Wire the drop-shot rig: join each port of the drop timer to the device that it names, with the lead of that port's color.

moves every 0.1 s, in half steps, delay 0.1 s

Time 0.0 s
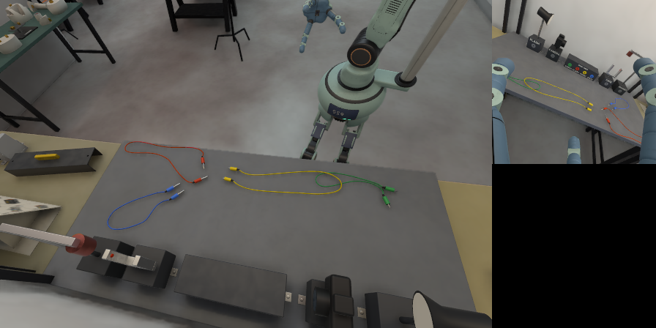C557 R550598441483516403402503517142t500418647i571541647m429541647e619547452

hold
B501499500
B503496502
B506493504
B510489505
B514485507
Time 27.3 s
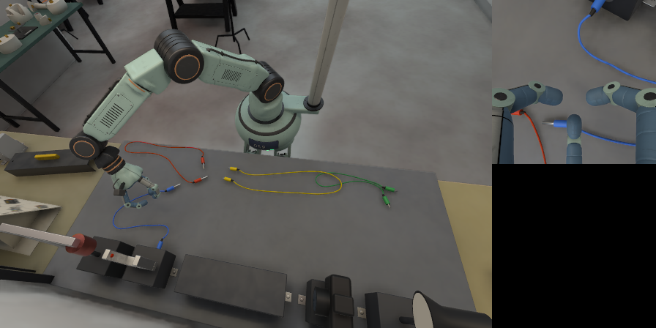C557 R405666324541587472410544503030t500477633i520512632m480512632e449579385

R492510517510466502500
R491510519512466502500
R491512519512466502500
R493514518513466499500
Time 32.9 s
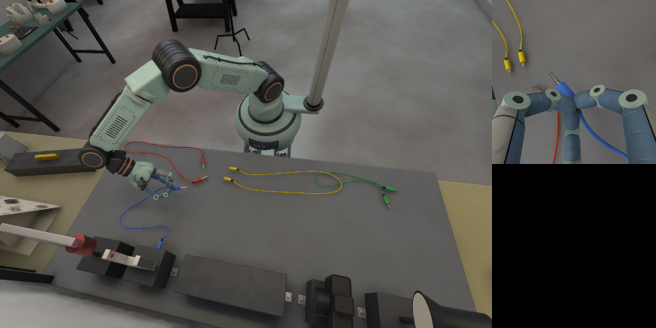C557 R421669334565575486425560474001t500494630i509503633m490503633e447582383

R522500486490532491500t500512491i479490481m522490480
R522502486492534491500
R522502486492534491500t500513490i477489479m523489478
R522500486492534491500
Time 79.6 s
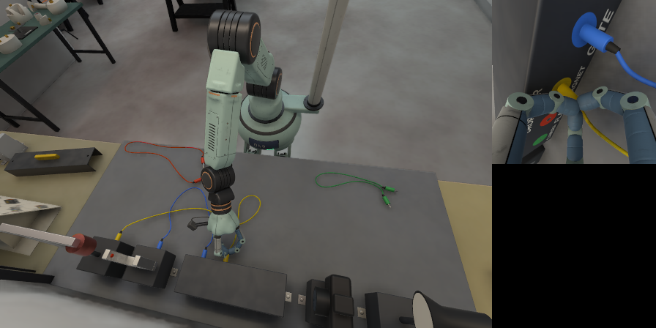C557 R471678281502573432528565570000t500498629i509507633m491507633e488565375

hold
hold
hold
hold
R498502494497500499500
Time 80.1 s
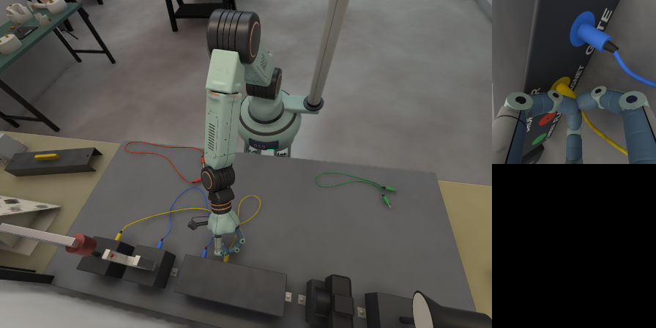C557 R471679281502573432528565571000t500497629i509506634m491505633e488564375

R499502498m524486478
R498502501t500504495i484490484m517490484
R499500503t500491502i499499494m502499494
R499500503t500484503i510506499m490506499
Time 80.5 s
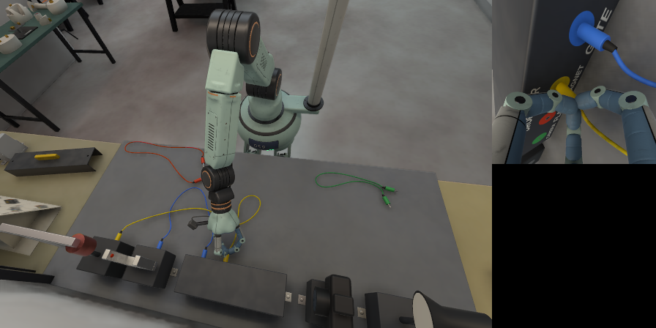C557 R471679282502572431528566570000t500496630i509505634m491504634e488564376

R499498503t500483504i512509500m488509500
Rt500486503i512508502m488509502
R501500502t500494501i505504501m495504501
Rt500499499i501501500m499501500
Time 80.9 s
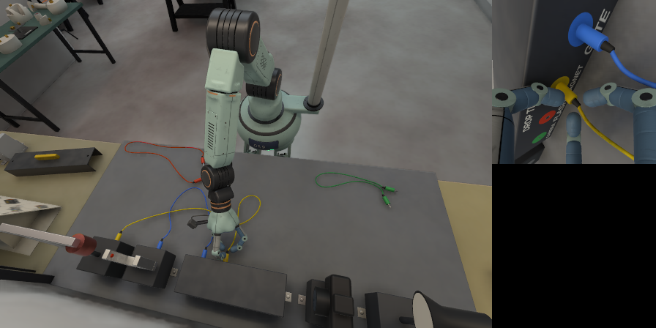C557 R470678282502572431528566570028t500478633i519511632m481511632e488564376

hold
R500498500
R499492503
R499484507
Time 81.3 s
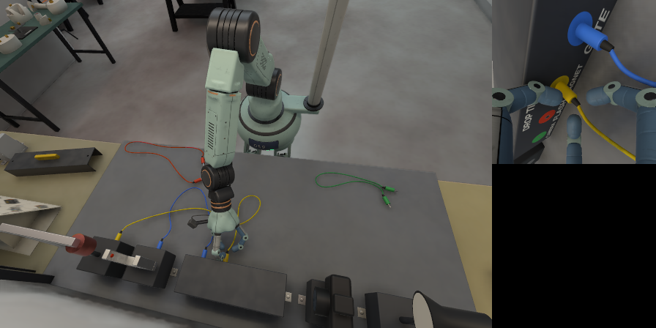C557 R471678282502572431528566570031t500477632i520512633m480512633e488564376

R498472516
R495464524501498502500
R491460530499490507500
R486462534494480511500
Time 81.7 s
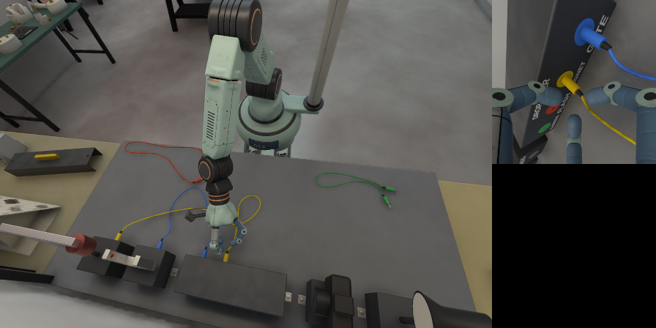C557 R470672286503572431526566570031t500477632i520512633m480512633e489560381

R479470537494474516500
R470478543496472517500
R469486544497468519500
R469490544497468519500
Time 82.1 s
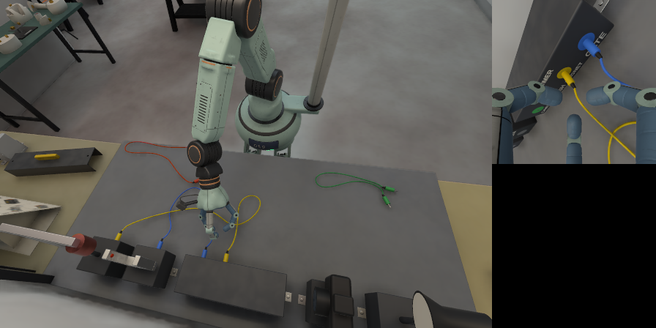C557 R464665295508570429504571570031t500477632i520512633m480512633e489556389

R470494541498468516500
R471496538500468515500
R472498536500468515500
R472500536499468513500
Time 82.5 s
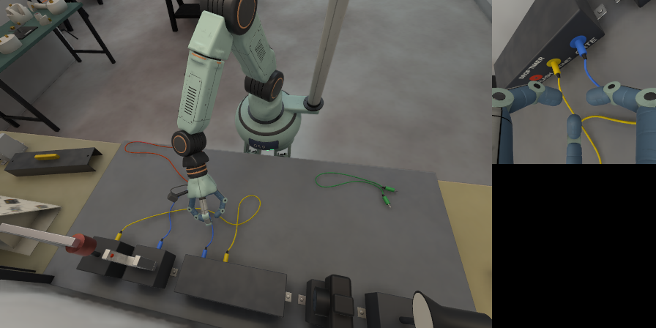C557 R458664304517570431478571567031t500477632i520512633m480512633e486555392

R473502533499466513500
R473500533501466513500
R475502532501466513500
R474502531500466511500
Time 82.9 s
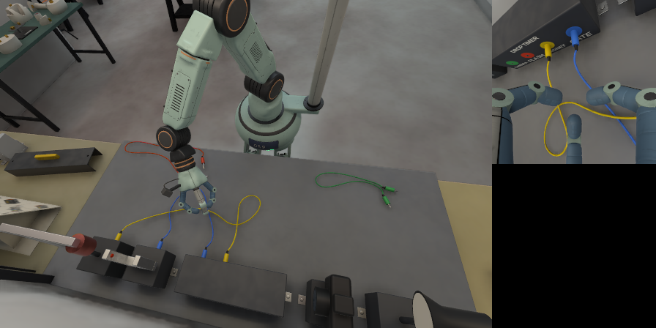C557 R452664311527572436455568557031t500477632i520512633m480512633e481556393

R475504528502466510500
R477504527502466510500
R478504529502464510500
R478504529502466510500
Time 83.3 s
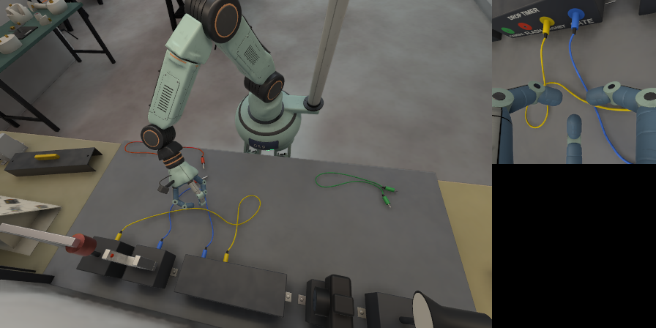C557 R447664318537575444436563543031t500477632i520512633m480512633e476558392

R477504527503466507500
R477504527503464507500
R477506527505464507500
R477506527505464507500
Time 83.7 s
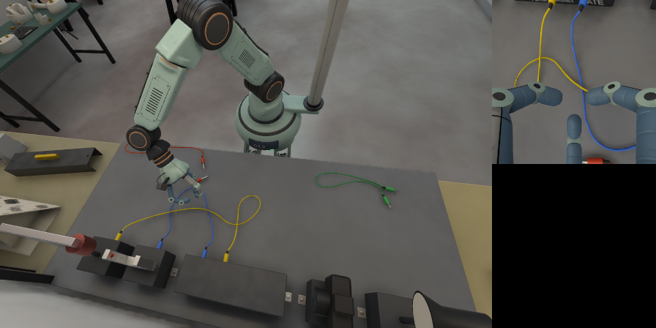C557 R443665325545578457423558525031t500477632i520512633m480512633e471561391

R479508526505466507500
R479508526505466507500
R479508526506466504500
R479510526508466503500
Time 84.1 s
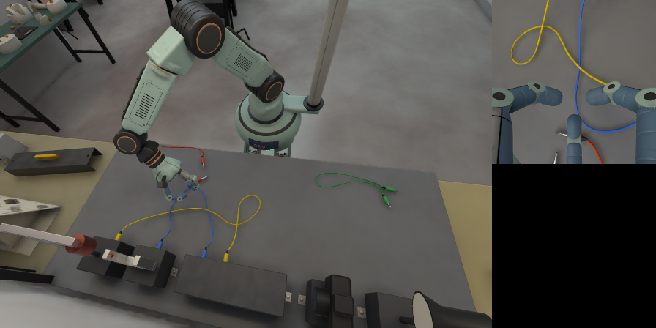C557 R438667331551582472416554505031t500477632i520512633m480512633e465564389

R479512526510464502500
R479512526510464502500
R478514529512466502500
R478516531513466499500
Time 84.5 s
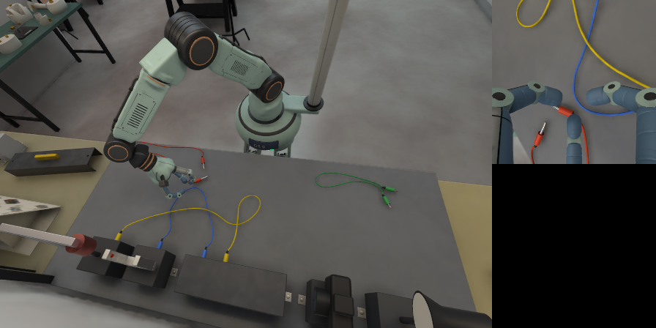C557 R433670338554584492416553486031t500477632i520512633m480512633e460569386

R478520531514466496500
R480524530514468496500
R487526525514474496500
R493526520513478495500
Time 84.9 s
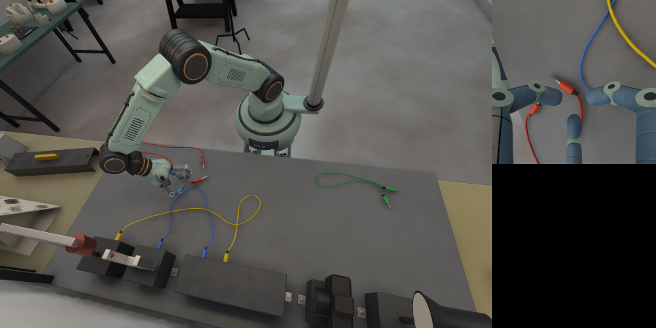C557 R429674345555582514423557471031t500477632i520512633m480512633e455576381

R497524514510482493500
R501518506507488497500
R503510501504494498500
hold
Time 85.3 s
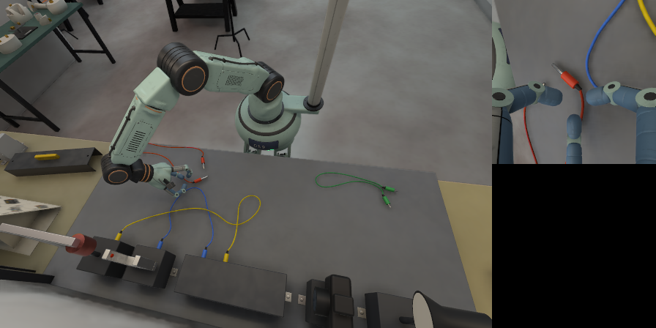C557 R428679348556579526428561467031t500477632i520512633m480512633e452582378

hold
hold
R518510507
R534520514t500505501i496497500m504497500
R531524513
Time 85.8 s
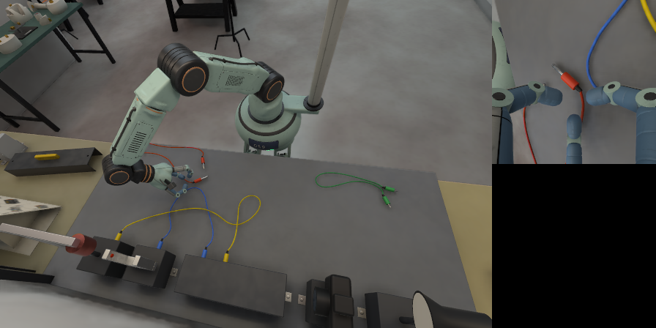C557 R430680348556579526429562466031t500477632i520512633m480512633e452582377

R518524506t500505500i496497500m504497500
R508522503t500504500i496497500m504498500
R503516503t500504500i496498500m504498500
R500512500i495498500m505498500
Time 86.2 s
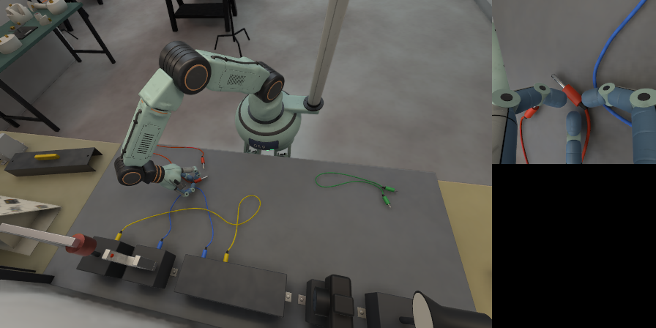C557 R435685350556579526429562467019t500483633i516509633m484509633e454581377

R500510500t500504500i495498500m504497500
R500508500t500504500i495498500m504497500
R500508500t500500499i499501500m501500500
R501510502t500504497i494498496m506497496
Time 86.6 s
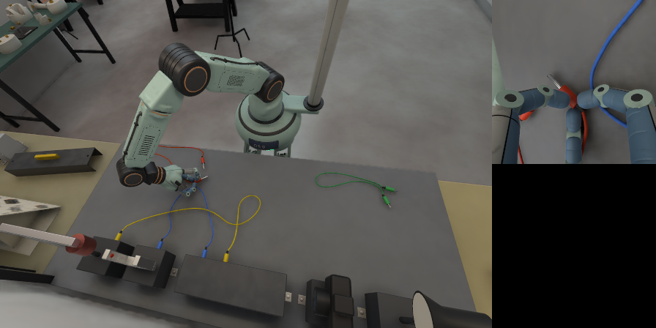C557 R435687350556579526429561466011t500486633i512506633m488506633e453582376

R501510502t500505497
hold
hold
hold
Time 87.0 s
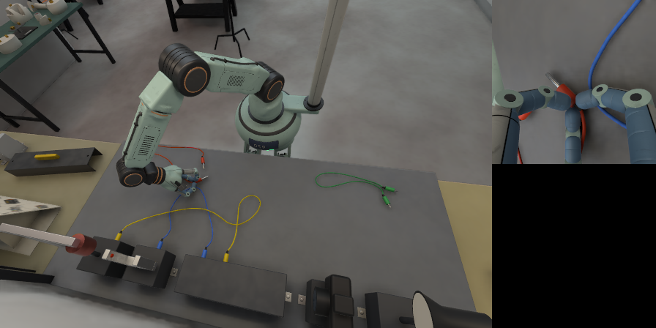C557 R434687350556579526429561466008t500488631i511504632m489505632e453582376

R503504501
R503502501
R503502501
R503500501
R503498501
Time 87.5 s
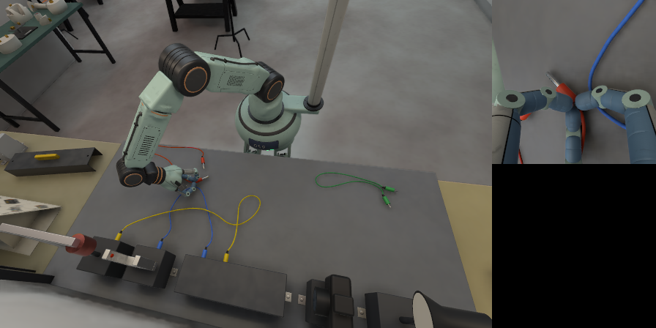C557 R434687350556579526429562466006t500489630i510505631m490505632e453582376

R501498502i496498498m505498497
R500498500t500501500i495498497
R500498500t500502500i494497497m506497496
Rt500503499i493497496m507497495
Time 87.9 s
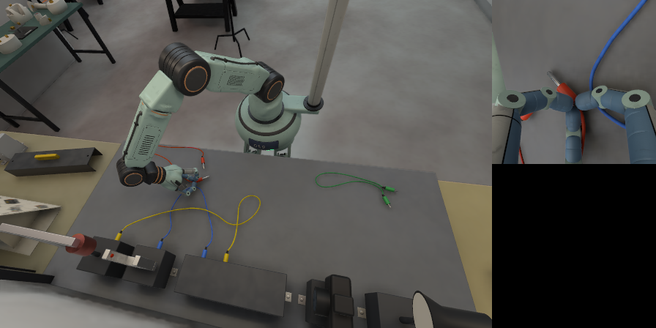C557 R435686350556579526429562467006t500490630i510505632m490505632e453582376

R500496500i492496495m508496494
R500492500t500504498i491496494m509496493
R500486500m510495493
R500480500t500503499i490496493m511496493
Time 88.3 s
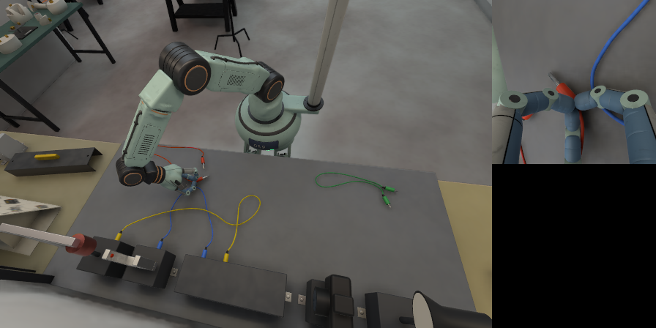C557 R435685350556579526429562467003t500492629i509504632m490503632e454581377

R500474500t500503499i489495493
R500468500t500504499i488495492m512496492
R500464500t500505498i487495491m513495491
R500468500t500506497i487494490m514495490
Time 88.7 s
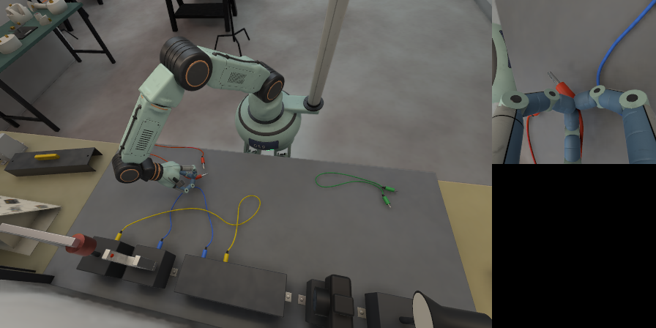C557 R435680350556579526429561466002t500493629i509503632m490503632e455579378

R500480500i486493489m515494489
Rt500507496i485493488m516493488
Ri484493487m516493487
Rt500508495i483492486m517493486
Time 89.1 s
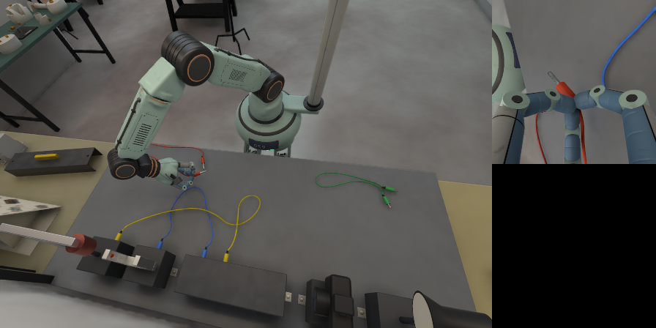C557 R435675350556579526429561466001t500494630i509503633m491503633e457577379

R502498499i482492485m518492485
R508486494498502505500t500509494i482491485
R519474488496504510500i481491484m519491484
R532472478496512517500t500510493i480490483m520491483
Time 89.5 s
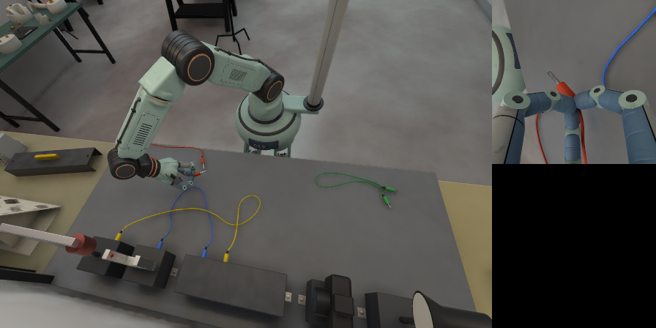C557 R435674350555580525428560467001t500494630i509504633m491503633e458575380

R541478469495522519500i480490482m521490482
R544484466494528522500t500511492i479490481m521490481
R543490469494530522500t500512491i478489480m522490480
R540494470493530518500i478489479m523489479
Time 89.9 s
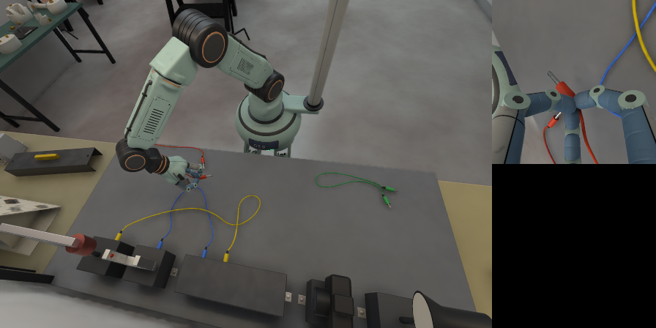C557 R443670344546588515416548476001t500494630i509503633m491503634e468566384

R538496471493532518500
R536496472494534516500t500513490i477488477m524489477
R534496473493534514500
R534498473490534513500
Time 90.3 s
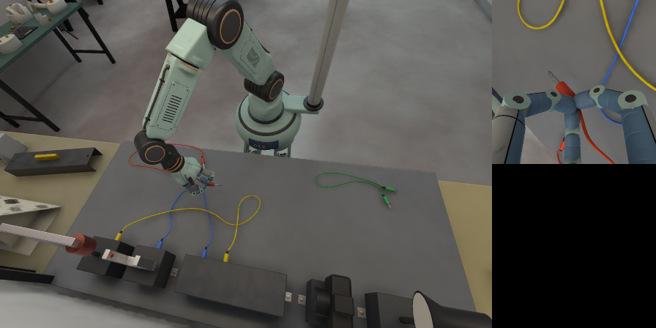C557 R451669337535594501406535496000t500495630i509503634m491503634e478559388

R535500474490534513500
R533500475491536510500
R530500474491536508500
R530502474490534507500
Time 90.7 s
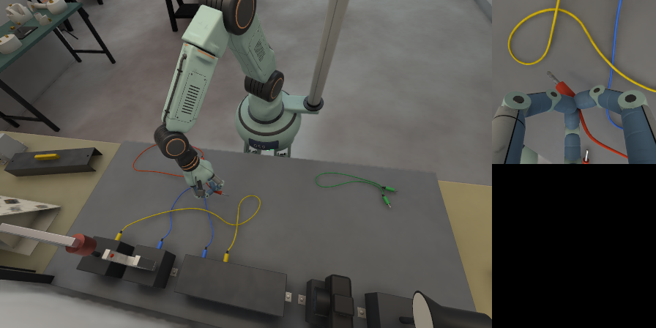C557 R459669331524596487406527520000t500495630i509503634m491503634e486554393

R530502474487534505500
R530502474487536505500
R530502474488536503500
R532504473487536501500
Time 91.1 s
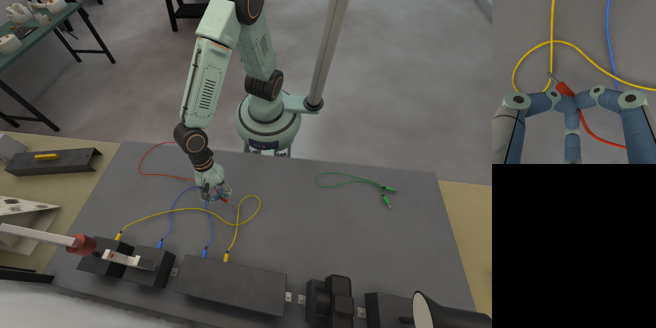C557 R465669325514595474413525542000t500495630i509503634m491503634e491552397

R532504473487536501500
R530504472487534501500
R529504470485534500500
R531506471484534498500t500513490i476488477
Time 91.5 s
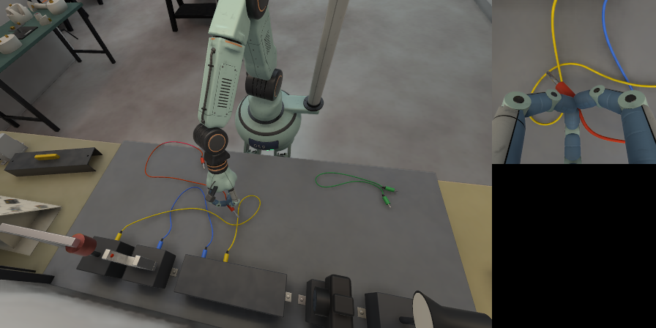C557 R472670318505593463427529562000t500495630i509503634m491503634e495551399

R531506470485534495500
R532506467484534494500
R532506467482534494500
R532508467482534494500
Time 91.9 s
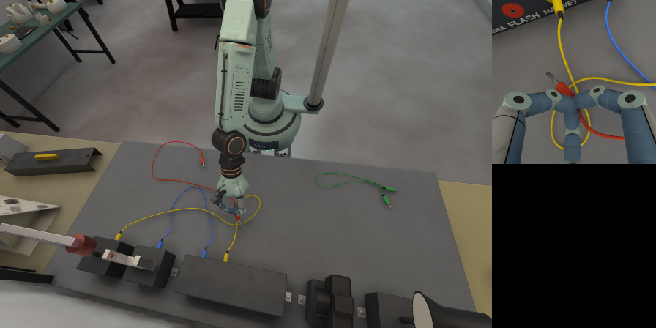C557 R478671312496588453446538575000t500495630i509503634m491503634e497551397

R530508463482532494500i476488476
R531508461482532493500
R532510458481532491500
R531512454479530492500
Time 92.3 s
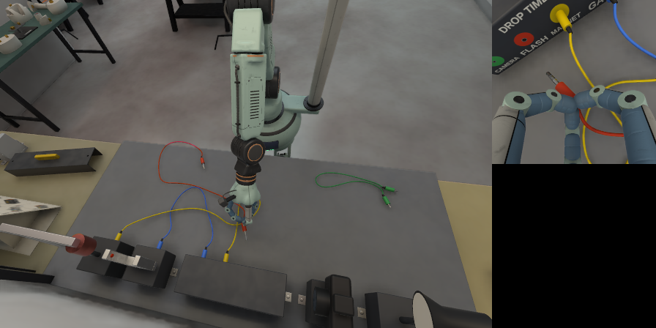C557 R484673304486582444468550581000t500495630i509503634m491503634e499553392

R527514452480528493500
R522514454482526493500
R514514461484522494500
R508514468488516497500
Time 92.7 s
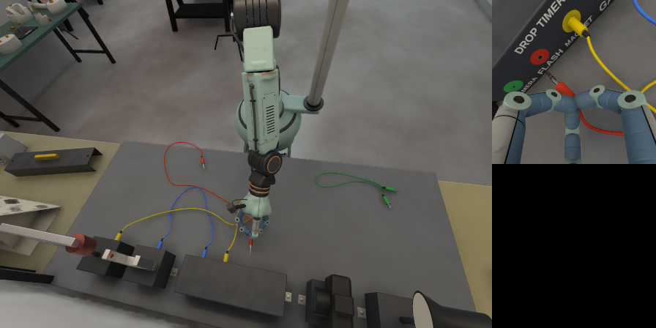C557 R490676294478574437489563577000t500495630i509503634m491503634e502558383

R502510475492512497500
R499506487
hold
R500500500498500501500
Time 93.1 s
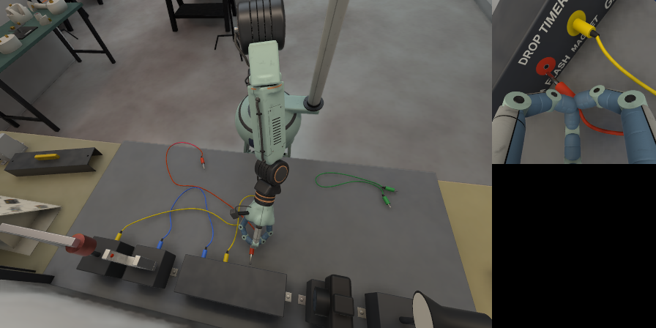C557 R491679288474571435498567574000t500495630i509503634m491503634e503561378

hold
hold
hold
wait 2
R499500498502502499500
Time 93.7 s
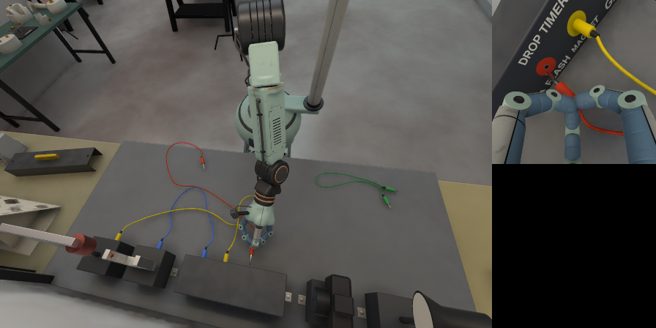C557 R491679288473570434498568573000t500495630i509503634m491503634e503561377

R497500493504508498500
R495502489504508500500
R498502490
R498500490500502500500
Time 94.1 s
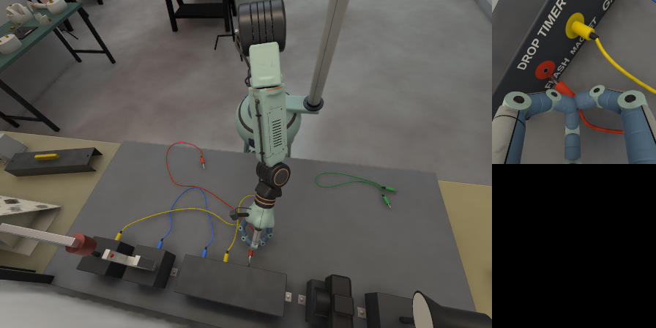C557 R490679287471572437501566575000t500495630i509503634m491503634e503562376

R498500490
R497500488
R497500488
R497500488
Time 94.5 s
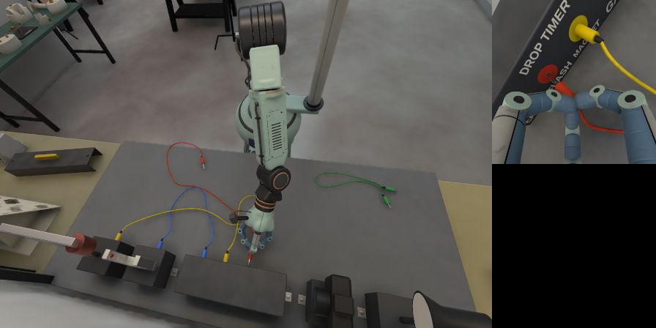C557 R490679285470572437502566575000t500495630i509503634m491503634e503563375

R498500490
R497498488
R497498488
R497500488
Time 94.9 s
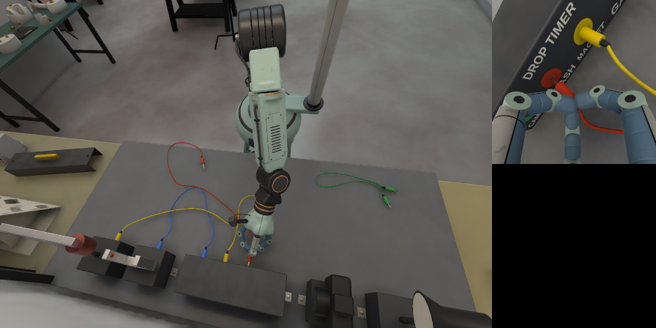C557 R489679282470572437502566575000t500495630i509504634m491503634e503564374

R499500487
R498500486
R498500486
R496502486
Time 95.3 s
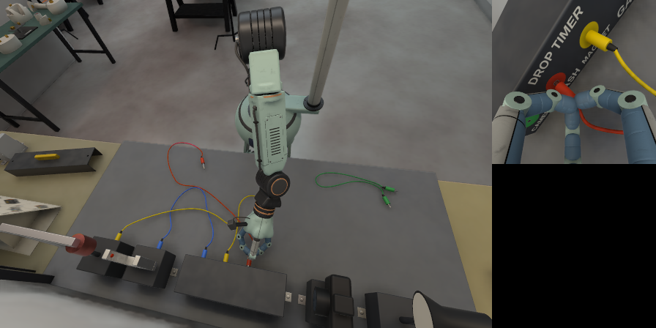C557 R489679280470572437502566575000t500495630i509504634m491503634e503564373

R496502486
R498500486
R497500482t500513490
R495502478
